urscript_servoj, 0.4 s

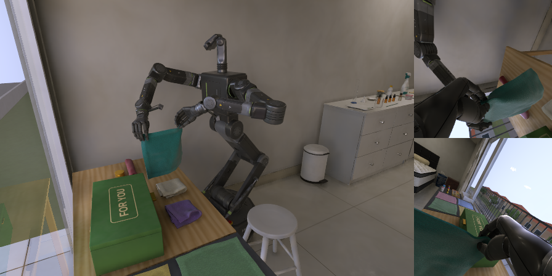R joints 110 5 -136 72 59 14 70, 588 116 977, 10 45 -89, 54 72 43, 0, tips 16 42 123, 23 55 126, 3 52 124, -13 48 122, -27 51 109. L joints 59 74 -57 134 81 -37 -60, 414 164 1020, 75 -14 -64, 19 98 0, 0, tips 20 -44 122, 20 -60 126, 4 -50 123, -13 -50 121, -28 -53 110. Torso joints 297. Base. Camera 1001 1274 1419, -53 -77 -35, -82 57 -1
servoj([1.9115, 0.0899, -2.3805, 1.2558, 1.0357, 0.2418, 1.2252]) # right
rq_move(255) # right
set_thumb([0.016, 0.042, 0.123]) # right
set_index([0.023, 0.055, 0.126]) # right
set_middle([0.003, 0.052, 0.124]) # right
set_ring([-0.013, 0.048, 0.122]) # right
set_little([-0.027, 0.051, 0.109]) # right
servoj([1.0241, 1.2931, -1.0016, 2.3411, 1.4148, -0.6454, -1.0513]) # left
rq_move(255) # left
set_thumb([0.020, -0.044, 0.122]) # left
set_index([0.020, -0.060, 0.126]) # left
set_middle([0.004, -0.050, 0.123]) # left
set_ring([-0.013, -0.050, 0.121]) # left
set_little([-0.028, -0.053, 0.110]) # left
set_torso([0.297])
set_base([0.000, 0.000, 0.0000])

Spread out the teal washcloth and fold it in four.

servoj([2.0455, -0.0969, -2.5693, 1.1669, 0.5472, 0.3253, 1.8511]) # right
set_thumb([0.019, 0.069, 0.110]) # right
set_index([0.020, 0.038, 0.118]) # right
set_middle([0.004, 0.046, 0.121]) # right
set_ring([-0.013, 0.049, 0.122]) # right
servoj([0.9517, 1.3271, -1.0351, 2.3764, 1.3369, -0.5574, -1.0581]) # left
set_thumb([0.019, -0.066, 0.110]) # left
set_index([0.020, -0.039, 0.118]) # left
set_middle([0.005, -0.048, 0.122]) # left
set_base([0.000, 0.000, -0.0001])
